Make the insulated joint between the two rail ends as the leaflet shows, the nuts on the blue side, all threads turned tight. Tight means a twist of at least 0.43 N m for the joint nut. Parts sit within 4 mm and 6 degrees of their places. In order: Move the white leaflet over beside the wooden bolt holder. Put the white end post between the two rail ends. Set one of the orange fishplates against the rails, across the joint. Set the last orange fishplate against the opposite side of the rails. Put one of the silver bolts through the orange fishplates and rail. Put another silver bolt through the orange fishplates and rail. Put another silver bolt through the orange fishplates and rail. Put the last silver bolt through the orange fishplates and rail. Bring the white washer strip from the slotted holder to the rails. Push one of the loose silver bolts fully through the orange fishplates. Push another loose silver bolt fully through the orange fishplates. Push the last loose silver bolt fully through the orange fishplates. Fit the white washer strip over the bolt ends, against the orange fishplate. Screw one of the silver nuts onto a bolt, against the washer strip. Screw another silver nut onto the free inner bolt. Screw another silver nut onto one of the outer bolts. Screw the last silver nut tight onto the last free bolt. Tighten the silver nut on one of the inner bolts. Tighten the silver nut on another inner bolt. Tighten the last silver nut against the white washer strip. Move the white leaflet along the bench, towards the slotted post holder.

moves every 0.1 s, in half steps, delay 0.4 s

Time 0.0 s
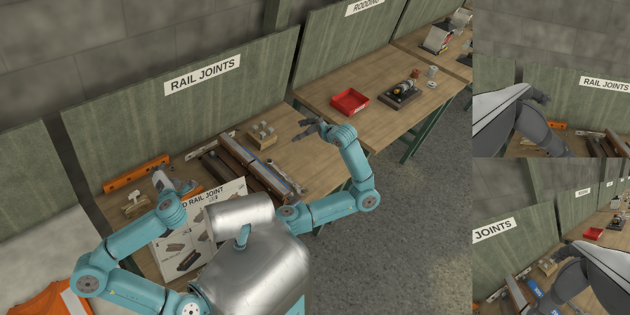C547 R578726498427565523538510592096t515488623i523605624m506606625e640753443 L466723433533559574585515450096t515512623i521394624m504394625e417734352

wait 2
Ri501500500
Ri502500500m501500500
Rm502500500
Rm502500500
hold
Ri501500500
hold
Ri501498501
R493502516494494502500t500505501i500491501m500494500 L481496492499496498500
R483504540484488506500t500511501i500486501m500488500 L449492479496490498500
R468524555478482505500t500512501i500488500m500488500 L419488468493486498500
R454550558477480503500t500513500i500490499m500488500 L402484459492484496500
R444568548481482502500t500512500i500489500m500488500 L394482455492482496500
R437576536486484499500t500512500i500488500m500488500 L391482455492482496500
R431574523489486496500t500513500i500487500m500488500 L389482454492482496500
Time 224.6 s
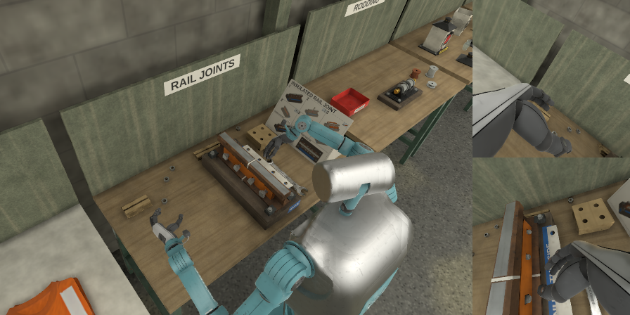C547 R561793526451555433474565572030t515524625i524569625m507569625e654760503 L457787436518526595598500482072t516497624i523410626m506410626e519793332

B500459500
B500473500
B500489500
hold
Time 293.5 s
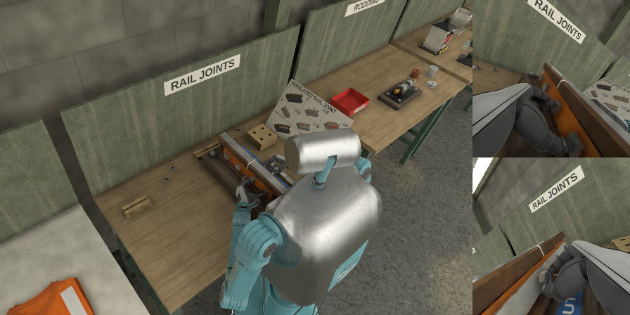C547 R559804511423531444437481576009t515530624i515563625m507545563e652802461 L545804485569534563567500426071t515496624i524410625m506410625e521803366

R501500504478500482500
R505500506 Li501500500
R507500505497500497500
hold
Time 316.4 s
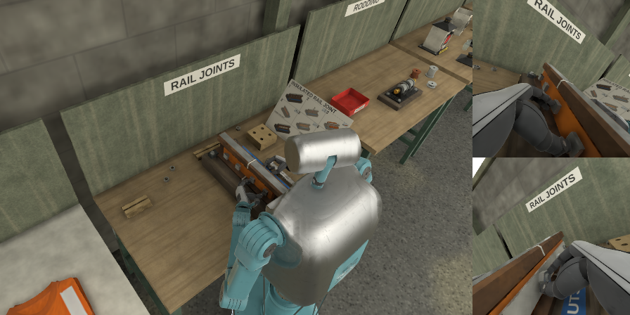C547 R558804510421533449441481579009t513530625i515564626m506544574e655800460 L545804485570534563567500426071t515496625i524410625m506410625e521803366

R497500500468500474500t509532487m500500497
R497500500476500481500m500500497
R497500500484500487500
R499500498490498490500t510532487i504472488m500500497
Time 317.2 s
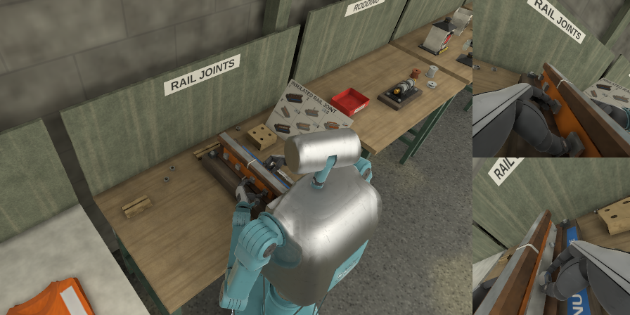C547 R557803510430534437443527578008t510530624i516562625m507544567e658797473 L545804485570534563567500426071t515496624i524410625m506410625e521803366

R500500500503500500500 L500500500500500500500
hold
hold
Rt513533487i503473488
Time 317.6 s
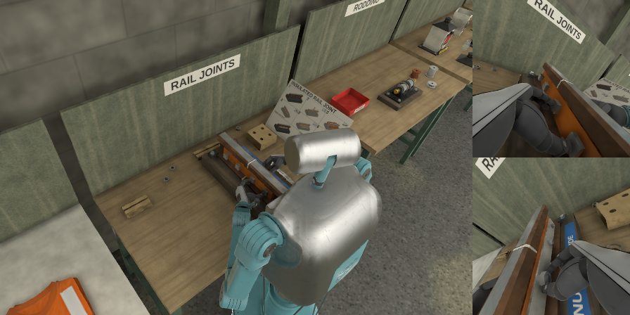C547 R557804510433533434445536575008t509530624i518561625m507544564e658797477 L545804485570534563567500426071t515497624i524410625m506410625e521803366

hold
Rt510525491i502479492
Rt503509498i502493498 Lt501500500
Rt499500500i501500500
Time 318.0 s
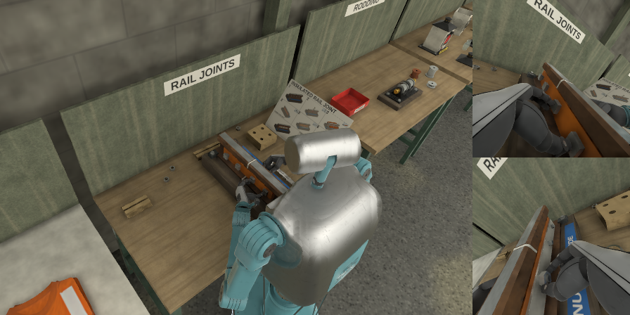C547 R557804510432535435445534576008t510530624i518561625m507545563e658797476 L545804485570534563567500426071t516496624i524410625m506410625e521803366

Rt499499500i501501500
Rt499499500i501501500
Rt500498499i501502500 Lt501500500
Rt501494499i501506500m500500502 Lt500500501
Rt503491499i499511500m500499506 Lt500500501
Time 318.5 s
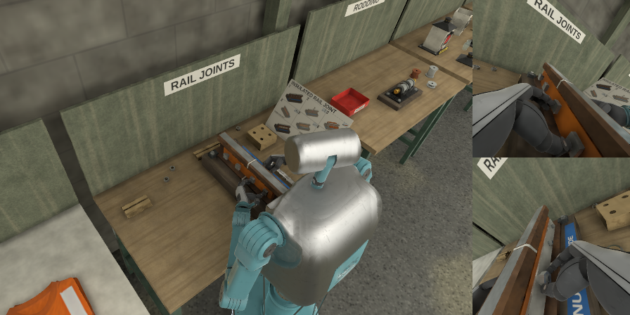C547 R557804510432534435444534576011t511528625i517563625m507545563e658797476 L545804485570534563567500426071t516496624i524410625m506410625e521803366

Rt504494500i498512500
Rt504498501i498508500m500500506 Lt500500499
Ri498500500m500500506
Rt504500501i499496500
Rt504500500 Lt499500500
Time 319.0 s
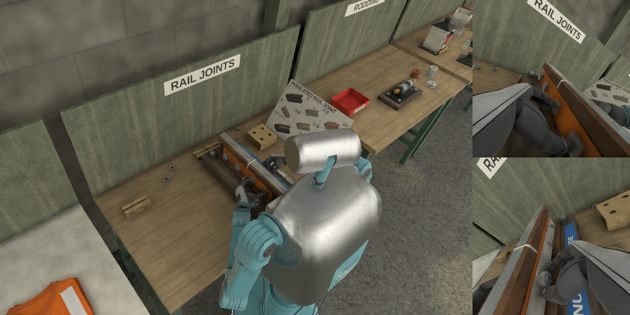C547 R557804510432534435444534576019t511523624i518569625m507544565e658797476 L545804485570534563567500426071t516496625i524410625m506410625e521803366

Rt504500500i500498500
Rt504501500
Rt504501500
R499500498500500503500
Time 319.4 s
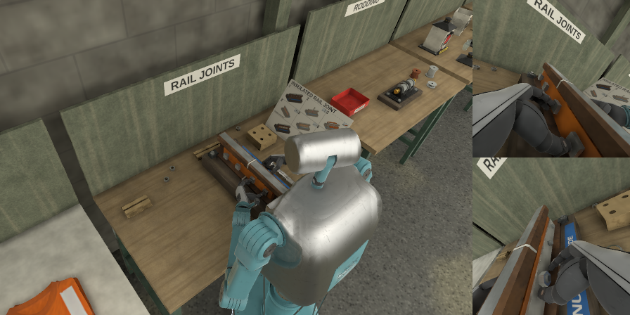C547 R558804510432534435444534576023t513521625i515574625m507544573e658797477 L545804485570534563567500426071t516496624i524410625m506410625e521803366

R500500497502502519500
R502502496504506533500t504500500m500500501
R503502497505506537500
R502502499505506532500
R502502499502504519500
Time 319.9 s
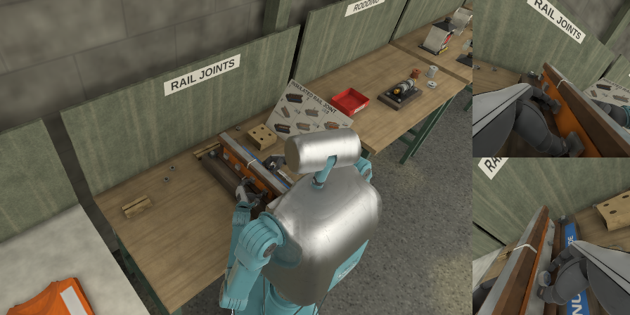C547 R558804510432533435443532576022t515521624i515573625m507544573e658797476 L545804485570534563567500426071t515496624i524410625m506410625e521803366

Rt500499500
Lt501500500
Rt499499500
Rt498501500i500497500
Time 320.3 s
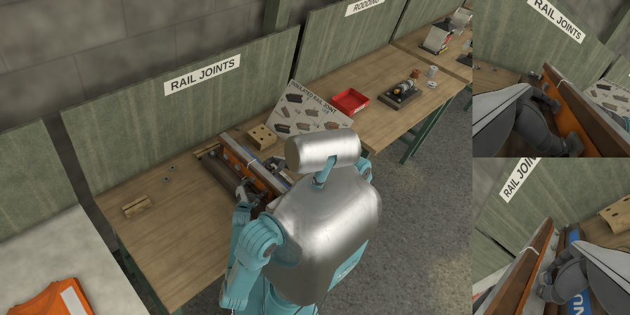C547 R558803510423518438440515579021t518522624i515573625m507544574e657799467 L545804485570534563567500426071t515496624i524410625m506410625e521803366

R498500501t498504500i500495500
R497500503t498504500i500495500
Rt499504500i500495500
Rt499504500i500495500
Ri500495500
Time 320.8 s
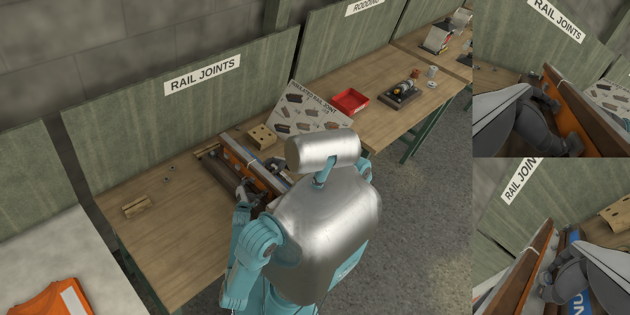C547 R558803510423517438440515579021t517522624i515571625m507544574e656800465 L545804485570534563567500426071t515496624i524410625m506410625e521803366

Rt499504500i500495500
Rt500499500i500495500
Rt501512497i502488496m500500499
Rt502525492i504476490m500500497
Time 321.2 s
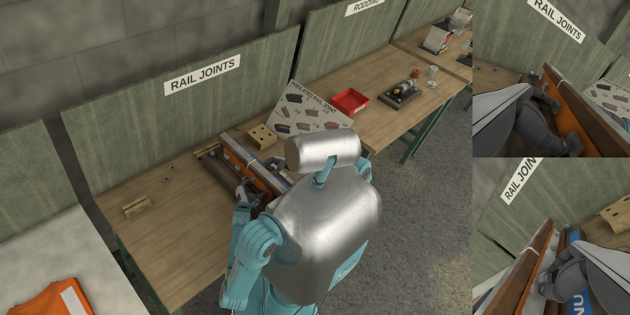C547 R558803510423517438440515579013t515527624i515565626m507544574e656800466 L545804485570534563567500426071t515496624i524410625m506410625e521803366

Rt504535485i507467483
Rm500500497
Rt504535485i507467483m500500497
Rm500500497
Rt504534485m500500497
hold
Rm500500497
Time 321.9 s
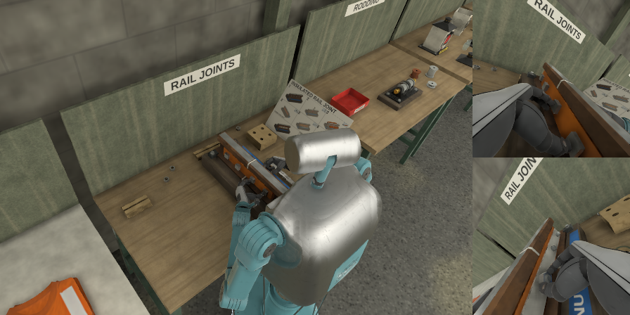C547 R558803510423517438440515579008t515529624i515562625m507544571e656800466 L545804485570534563567500426071t515496624i524410625m506410625e521803366

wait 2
R500500500490502490500m500500497 Lt500500501
R500500500479502481500
R498502501473500476500
R500502503473498476500t506534485m499501498
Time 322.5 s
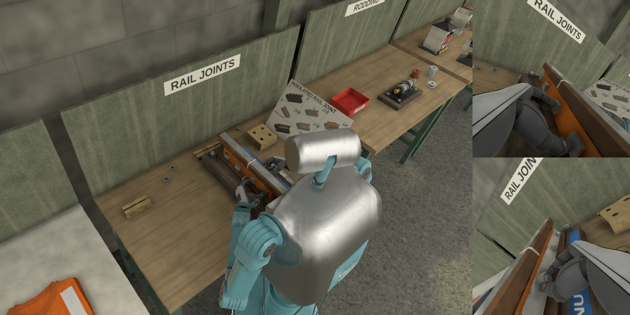C547 R558803510423517438440515579008t515530624i515562625m507544566e656800466 L545804485570534563567500426071t515496624i524410625m506410625e521803366

R501502502475500479500 Lt500500499
R500502500478500479500
R500502500479500481500
R501502502482500484500t509534485
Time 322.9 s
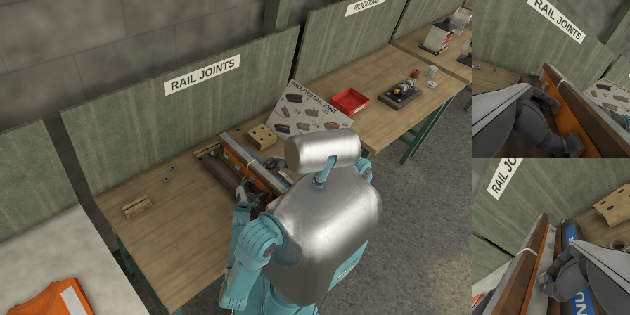C547 R558803510425517437443531576008t513530624i516561625m507544564e658798470 L545804485570534563567500426071t515496625i524410625m506410625e521803366

R501502502484498487500
R503502500488498489500
R503502500492500494500t511535485i506468484
R502502499497500497500
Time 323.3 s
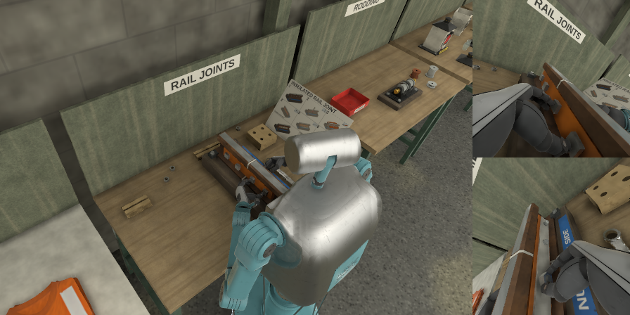C547 R557803510427517434449551569009t511530624i516561625m506545562e658796476 L545804485570534563567500426071t515496624i524410625m506410625e521803366

hold
hold
R503502500487498490500t512535484
R501502502476498481500
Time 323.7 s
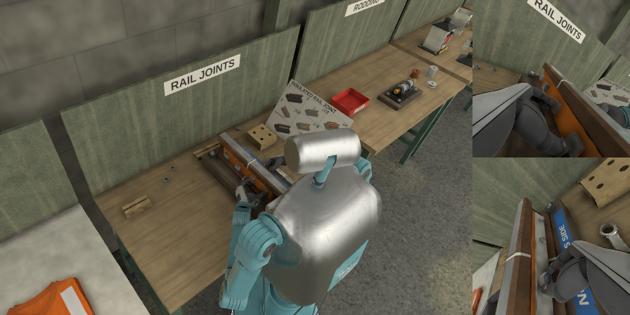C547 R557803510428516432453560564009t511529624i516561625m506545562e658795480 L545804485570534563567500426071t515496624i524410625m506410625e521803366

R501502502482500484500
hold
hold
R500500500492498494500t513535484
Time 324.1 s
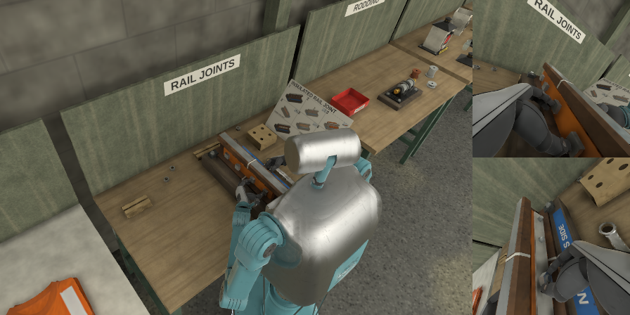C547 R558803510429516432455564562009t511529624i516561625m506545562e658795481 L545804485570534563567500426071t515496624i524410625m506410625e521803366

R500500500485498489500
R503502500490500490500
hold
hold
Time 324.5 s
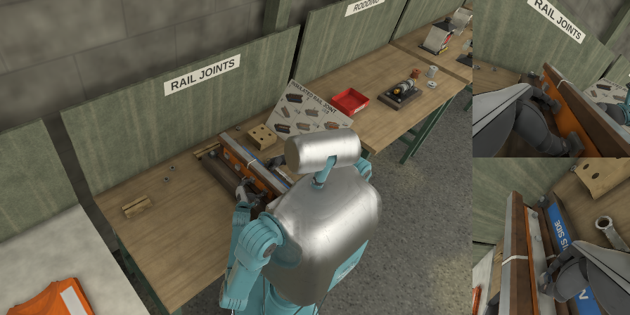C547 R558804510430516431459571557009t511529624i516561625m506545562e657794484 L545804485570534563567500426071t515496624i524410625m506410625e521803366

R500500500500500500500t514536484
hold
hold
hold
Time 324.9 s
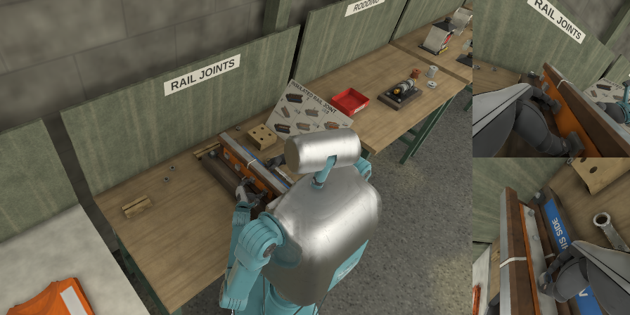C547 R558804510431515430463577553009t512529624i516561625m506545562e656794486 L545804485570534563567500426071t515496624i524410625m506410625e521803366

Rt513531487i504473487
Rt506514496i501488496
Rt500499500i499500500
Rt500499500i499501500
Rt501499500i500502500
Rt501499500i500502500
Rt501496500i500504500m500500501
Rt503492500i500510500m500499505
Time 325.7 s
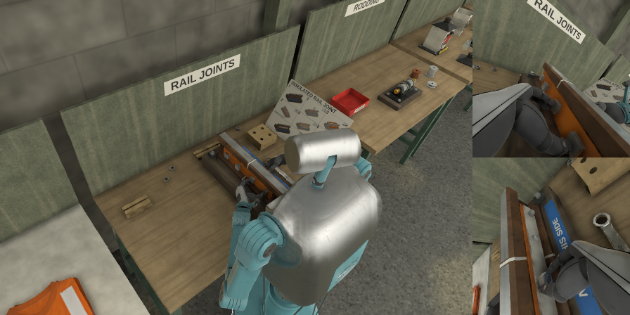C547 R557804510430515430463576553010t511528624i517562625m506545562e657794486 L545804485570534563567500426071t515496624i524410625m506410625e521803366

Rt503494500i499508500m500499506
Rt502497500i499505500m500500506
Rt501500500m500500506
Rt501501500m500500505
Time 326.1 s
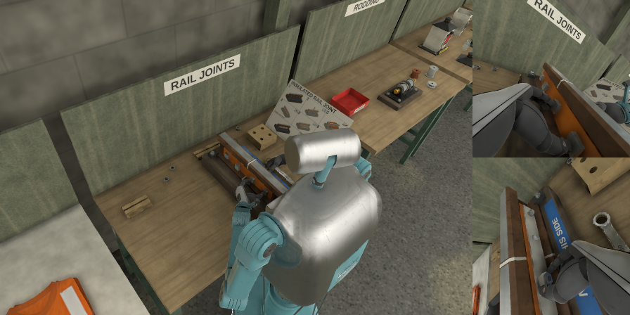C547 R558804510431515430463577553016t512525624i516566625m506545563e656794486 L545804485570534563567500426071t515496624i524410625m506410625e521803366

Rm500499504
Rm500500502
Rm500500502
hold
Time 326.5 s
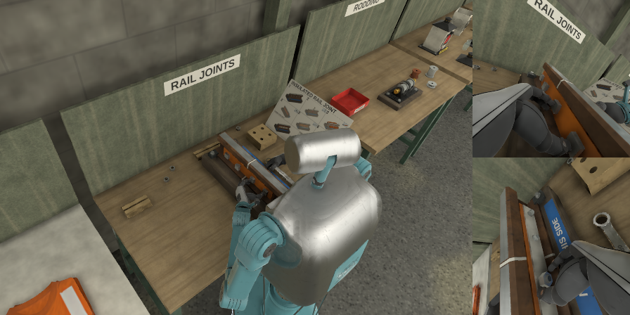C547 R558804510431515430463577553023t514520624i515573625m506544571e656794486 L545804485570534563567500426071t515496624i524410625m506410625e521803366

R501500502t500499500i500501500 L499500498
R517494514 L483500486
R534486532499498498500 L462500469
R527468545509492495500 L446498459498498501500
R500446554525484493500 L435492458498496501500
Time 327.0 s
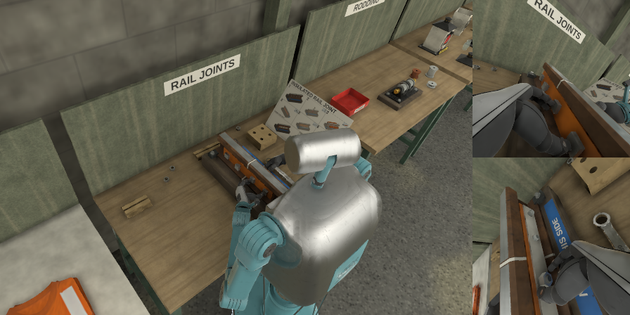C547 R558804510431515430463577553022t515521624i515573625m506544574e656794486 L545804485570534563567500426071t515496624i524410625m506410625e521803366

R464428558541474487500 L417484459494490502500
R435420556552468481500 L401476462491486505500
R413420551559466480500 L391468465489482506500
R402424547562464480500 L388462470488480507500e447464476
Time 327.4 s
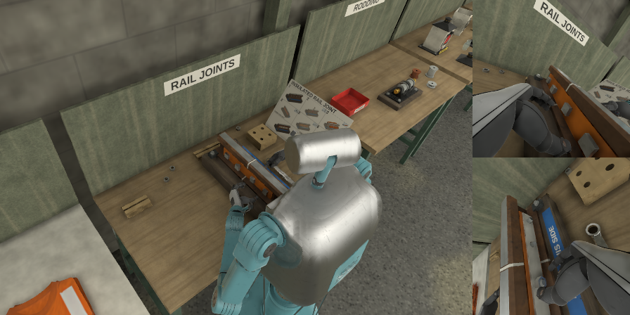C547 R562799518434520428463575555024t515520624i515574625m506544574e658791490 L536803479569535564568500427071t515496624i524410625m506410625e515800360

R395430542562464478500 L386460475485478507500e448464483
R391436538563464476500 L386458477485476507500e448464491
R387446533563464479500 L387456479486476509500
R385456530563464479500 L388456480486476509500
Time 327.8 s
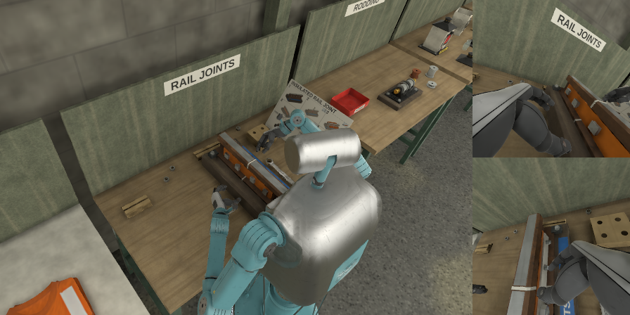C547 R549784529456555429457556570024t515520624i515574625m506544574e642779513 L514798471560542568576498434071t515496624i524410625m506410625e504793352

R382470530563464479500 L387456482486476509500
R381482528563462476500 L385456483486476509500
R381502525563464476500 L386454485486476509500
R380522524563464479500 L388456483486476509500
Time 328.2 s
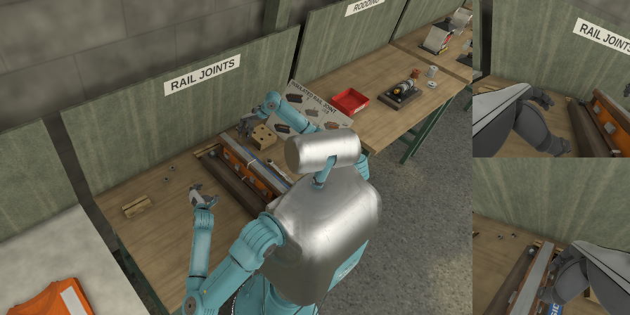C547 R527774538486588454444531577024t515520624i515574625m506544574e613762525 L490789467545552572586497448071t515496624i524410625m506410625e493785349

R393552521554468481500 L388456483485478507500e455454514
R412578515544472484500e420488428 L390458482487478506500e457454517
R444586510529482492500e448500447 L408464485489480506500
R471576506516492497500e475510466 L431474489492484506500
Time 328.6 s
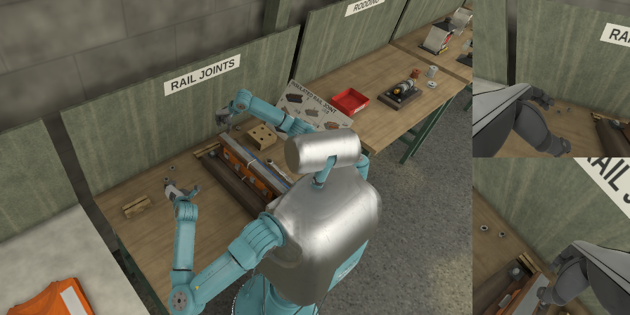C547 R504772546511599497428510569024t515520624i515574625m506544574e587745520 L465780464529562573593498464071t515496624i524410625m506410625e482777351

R487548500e492510484 L461484493494490505500
R495522497500498503500e500506497
hold
R500502500
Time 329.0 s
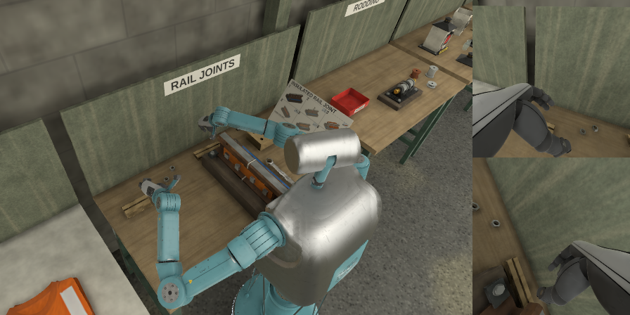C547 R489786551521594527418502558024t515520624i515574625m506544574e570740507 L443772460516569570598499479071t515496624i524410625m506410625e474768355

L500500500
hold
L500500500
B500505500
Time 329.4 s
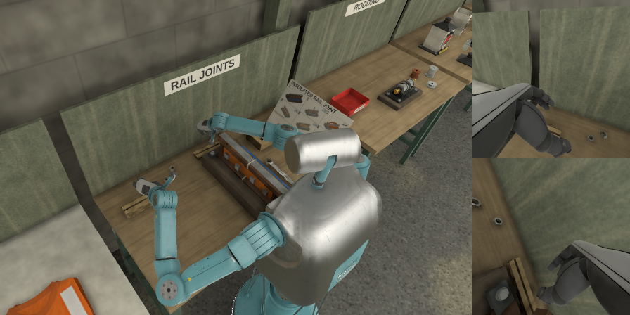C547 R488791551520594528418500557024t515520624i515574625m506544574e569741505 L439771460513571569598500482071t515496624i524410625m506410625e473767356

B500516500
B500529501
B500541501
B500550501
B500556501
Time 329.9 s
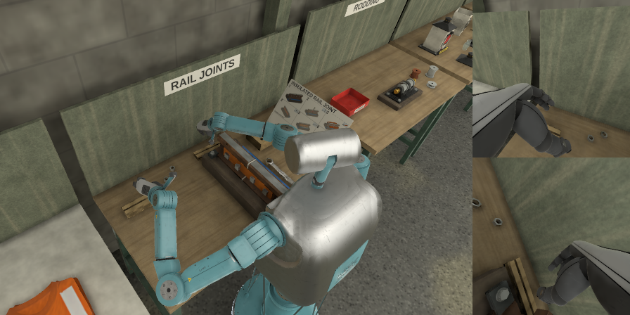C547 R488791551519594528418500557024t515520624i515574625m506544574e568741504 L439771460513571569598500482071t515496624i524410625m506410625e472767356

B500560501
B500561501
B500559501
B500554501
